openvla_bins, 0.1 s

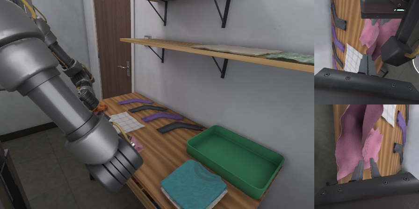R -136 228 842, 30 40 87, 37 -89 28, 20. L -235 139 856, 46 51 73, -58 79 -18, 2. Base. Camera 585, 5 -91 -41

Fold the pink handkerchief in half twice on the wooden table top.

128 128 128 128 128 128 48 128 128 128 128 128 128 0 128 128 128
